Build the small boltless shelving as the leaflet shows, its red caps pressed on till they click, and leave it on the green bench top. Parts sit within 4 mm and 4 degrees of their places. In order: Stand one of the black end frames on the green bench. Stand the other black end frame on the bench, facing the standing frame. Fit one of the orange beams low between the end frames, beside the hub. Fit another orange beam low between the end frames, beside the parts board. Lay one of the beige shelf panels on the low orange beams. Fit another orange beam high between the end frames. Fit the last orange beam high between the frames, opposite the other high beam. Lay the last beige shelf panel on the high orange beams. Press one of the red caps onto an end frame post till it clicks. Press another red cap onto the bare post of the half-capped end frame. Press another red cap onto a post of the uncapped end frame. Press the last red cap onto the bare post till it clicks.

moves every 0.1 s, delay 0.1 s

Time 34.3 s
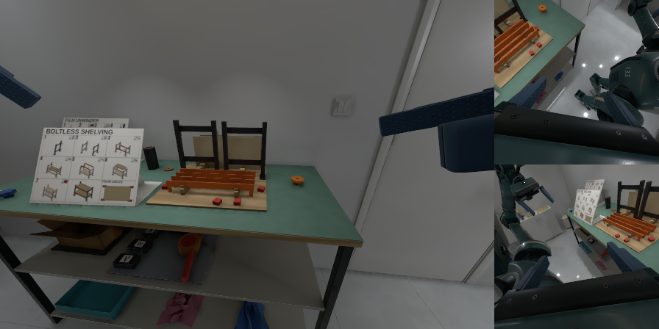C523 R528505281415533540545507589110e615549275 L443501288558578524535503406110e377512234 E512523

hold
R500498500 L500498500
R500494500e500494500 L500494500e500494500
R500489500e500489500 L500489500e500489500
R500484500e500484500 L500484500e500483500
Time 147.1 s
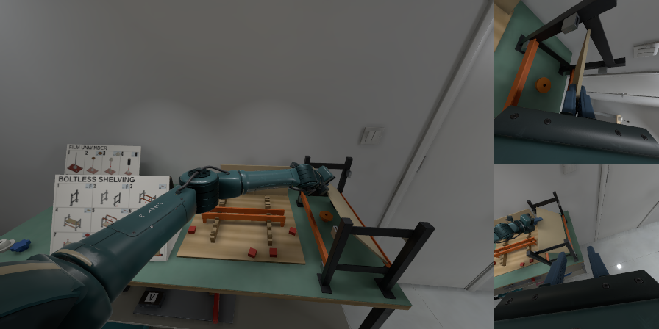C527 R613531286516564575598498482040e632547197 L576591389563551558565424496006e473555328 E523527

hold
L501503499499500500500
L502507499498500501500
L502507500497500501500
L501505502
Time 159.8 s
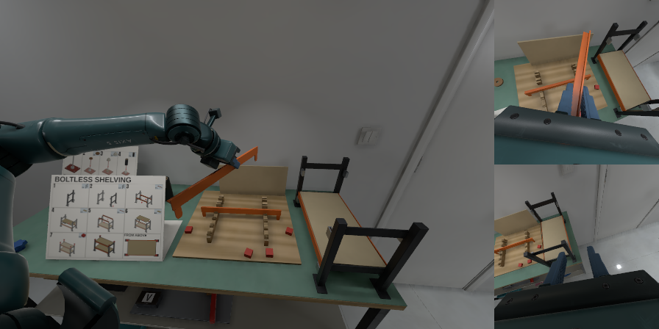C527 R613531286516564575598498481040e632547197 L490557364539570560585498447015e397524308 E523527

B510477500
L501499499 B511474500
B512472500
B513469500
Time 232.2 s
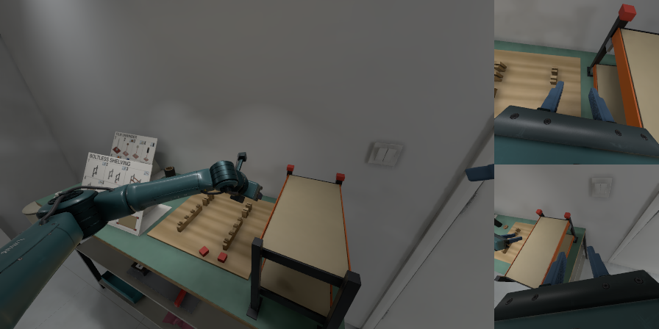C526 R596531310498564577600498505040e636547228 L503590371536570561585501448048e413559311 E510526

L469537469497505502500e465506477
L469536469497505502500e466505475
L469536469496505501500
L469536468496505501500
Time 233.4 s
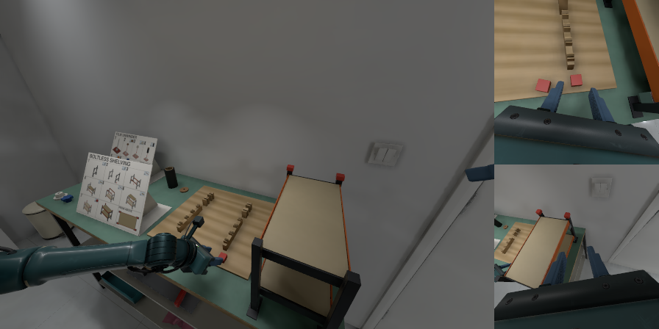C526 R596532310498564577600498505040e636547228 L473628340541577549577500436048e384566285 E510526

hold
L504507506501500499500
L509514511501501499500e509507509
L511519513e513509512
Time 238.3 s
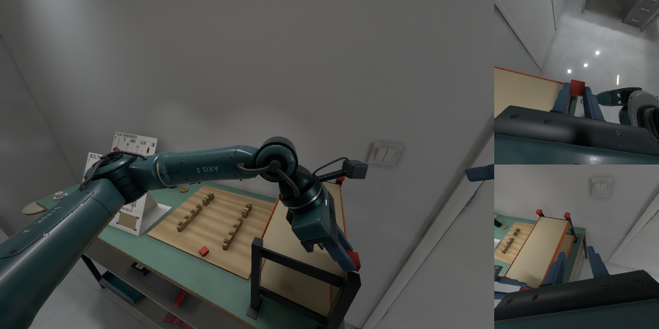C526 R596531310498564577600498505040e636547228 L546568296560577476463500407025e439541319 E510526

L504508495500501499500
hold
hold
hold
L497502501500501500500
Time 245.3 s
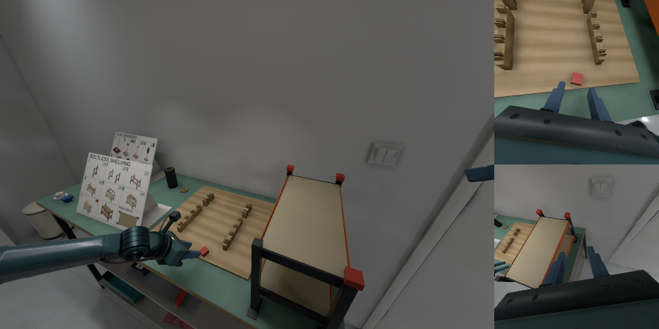C526 R596532310498564577600498505040e636547228 L454628346541577549577499436043e377558276 E510526

L511517511
L511521513
L510519512
L508515509
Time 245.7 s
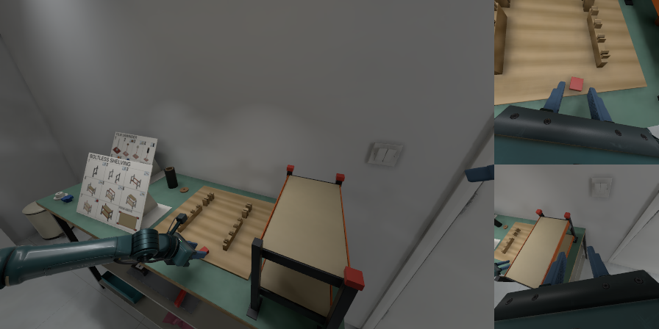C526 R596532310498564577600498505040e636547228 L458634350541577549577500436043e380563281 E510526

L505509506
L502504503
hold
hold
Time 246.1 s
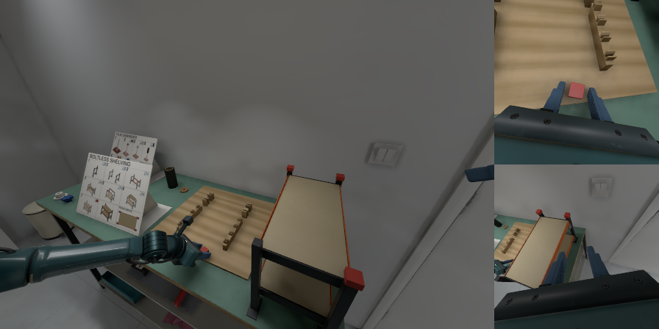C526 R596532310498564577600498505040e636547228 L460638352541577549577500436043e383566284 E510526

L500500500500500500460
L500500500500500500460
L500500500500500500460
L500500500500500500467
hold
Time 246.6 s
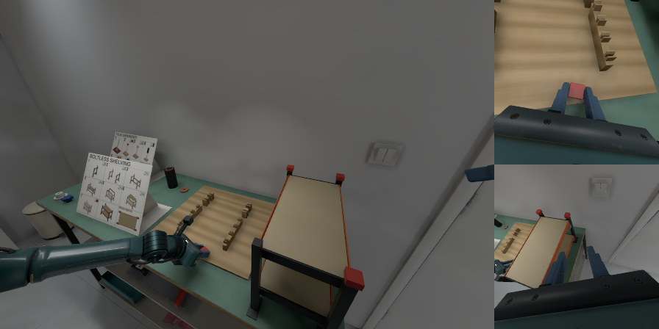C526 R596532310498564577600498505040e636547228 L460638352541577549577500436026e383566284 E510526

hold
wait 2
L504487496500502500500
L509473492500505500500
L515461487501511500500
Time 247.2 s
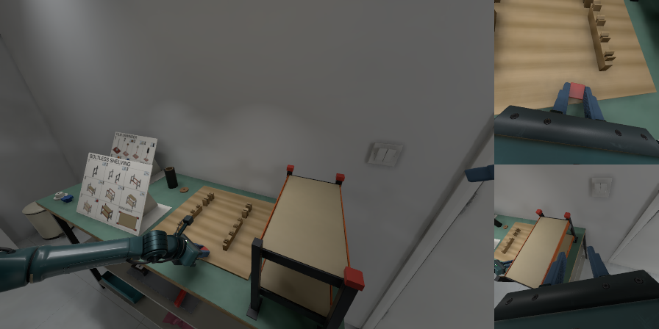C526 R596532310498564577600498505040e636547228 L461637352541577549576500435025e383565283 E510526

L520456483500515500500
L522456482500518500500e496481501
L521458482500519499500e499482503
L520461482499520499500
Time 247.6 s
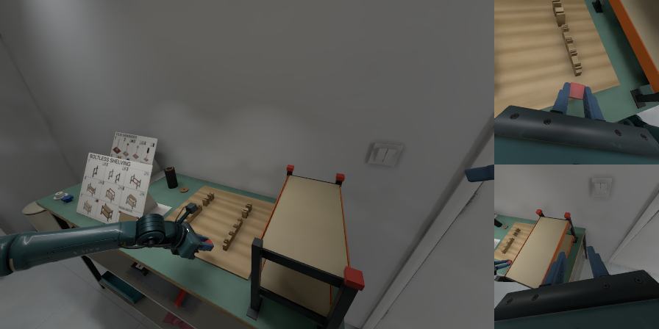C526 R596532310498564577600498505040e636547228 L469619346550576541563501422025e381558283 E510526

L519463483499519500500
L518465483500519500500
L517466483500519500500
L517466484500520500500
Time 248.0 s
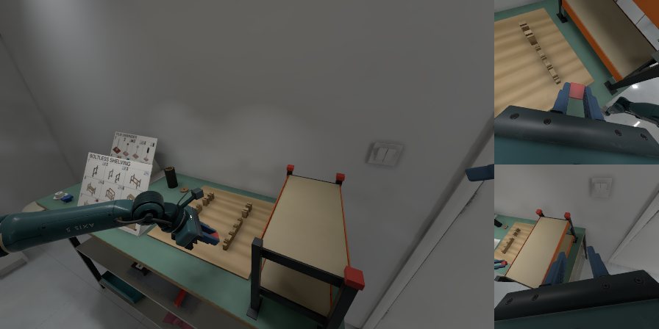C526 R596531310498564577600498505040e636547228 L477603338560576525539500408025e381553285 E510526

L518466484499520500500
L518467484499519500500
L518467483500519499500
L519466482500519499500
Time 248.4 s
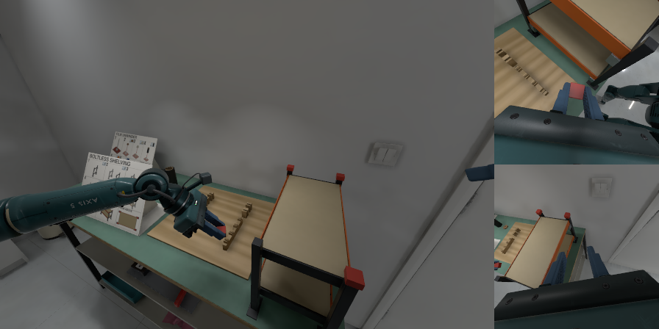C526 R596531310498564577600498505040e636547228 L484589331564576507511500401025e384550290 E510526

L520466480500519500500
L524467478500519500500e520487522
L527468476500518500500
L532475473500517500500
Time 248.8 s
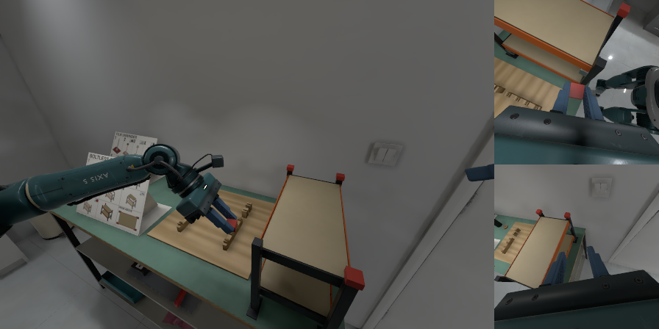C526 R596531310498564577600498505040e636547228 L493574323564576489483500401025e391546297 E510526

L534486472499515500500
L526501480499511500500
L514511489500506499500
L504510496500502499500
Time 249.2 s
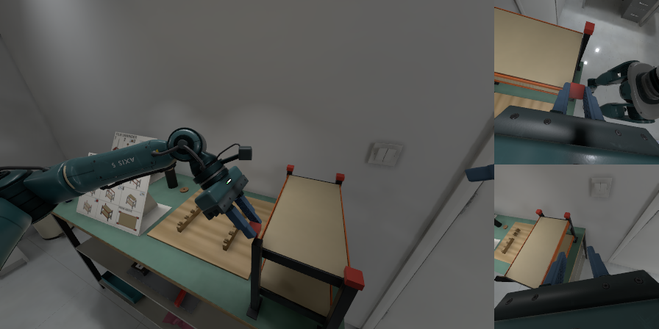C526 R596532310498564577600498505040e636547228 L505568313560576475463500407025e402544307 E510526

L500504499
hold
hold
hold
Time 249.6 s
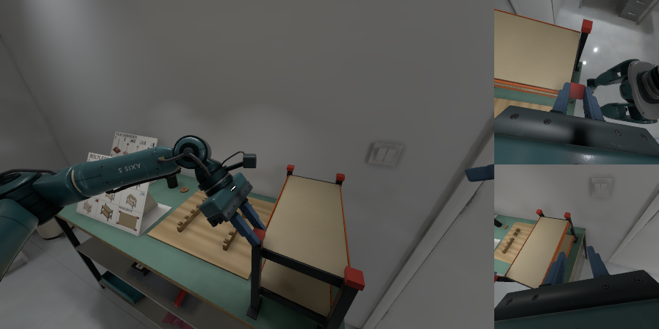C526 R596532310498564577600498505040e636547228 L507571312560576474461500408025e403545307 E510526

L500502500
L500503500501499501500
L500504500
L500503500502500501500
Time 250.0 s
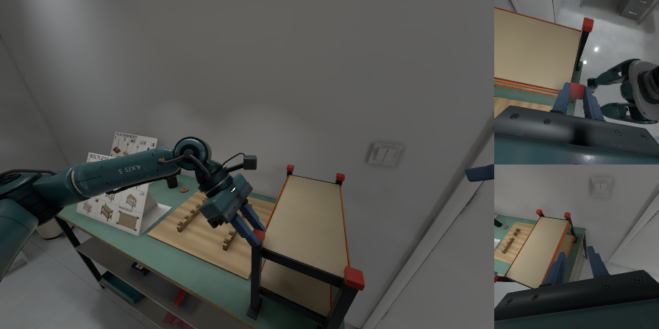C526 R596532310498564577600498505040e636547228 L507572312560576475462500408025e403545307 E510526

L500505500
L500505500
L500506500
L500506500
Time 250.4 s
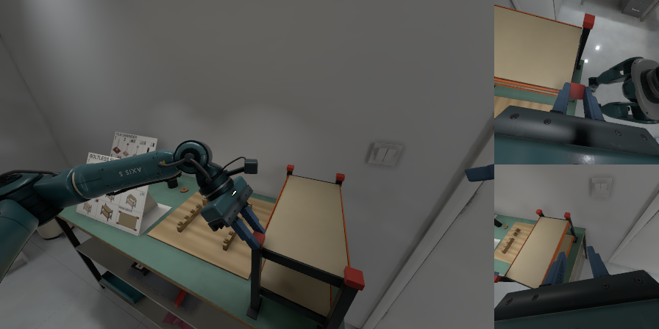C526 R596532310498564577600498505040e636547228 L507574312559577476461502408025e403546307 E510526

L500506500
L500505500
L500506500
L500508500
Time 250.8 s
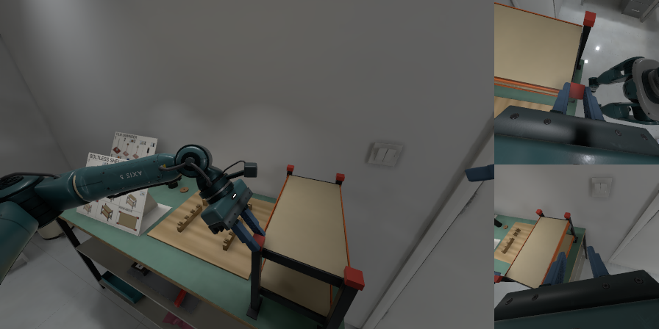C526 R596532310498564577600498505040e636547228 L507575312560577476461502408025e403547307 E510526

L500510500
L500512500
L500500500500500501500
hold
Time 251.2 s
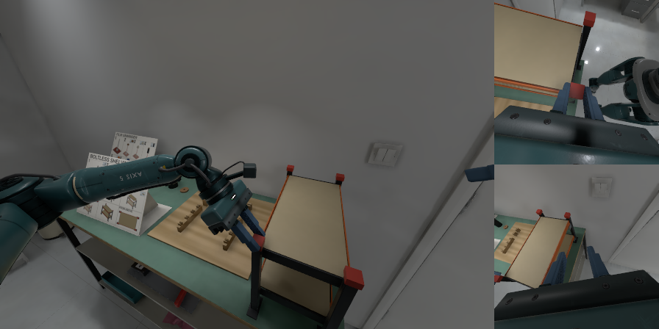C526 R596532310498564577600498505040e636547228 L507576312560576476462502408025e402547307 E510526

hold
hold
hold
hold
L500500500500500501515
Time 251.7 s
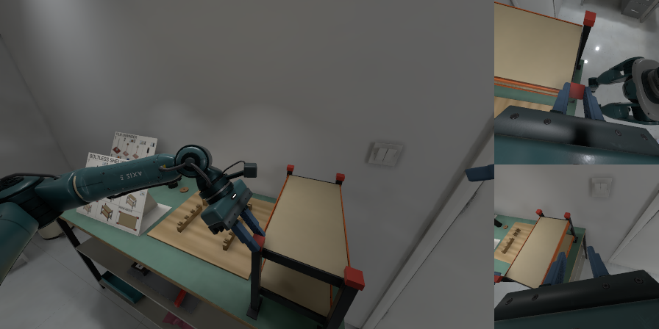C526 R596532310498564577600498505040e636547228 L507575312560576476461501408025e402547307 E510526

hold
hold
hold
L497493501
